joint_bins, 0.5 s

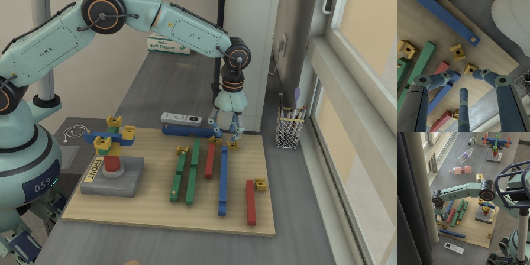R joints -29 39 67 -6 64 5, 524 293 879, 0 0 -100, 90 44 0, 39, tips 0 -28 147, 24 14 147, -23 14 146. Torso joints 186. Base. Camera 801 -591 1466, -33 77 -54, 91 41 3

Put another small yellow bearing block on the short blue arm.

126 142 112 128 131 124 71 128 128 128 128 128 128 128 128 128 128 128 128 128
